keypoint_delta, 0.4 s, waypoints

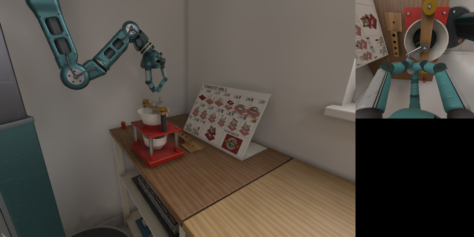R -99 135 802, 5 100 7, -100 6 -5, 7, tips 0 -11 151, 2 1 143, -18 11 154. Base. Camera 420, 0 32 95, 100 1 0

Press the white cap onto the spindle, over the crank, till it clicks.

R496535581522497515489501513t497524485i479492484m542470457 B500500500
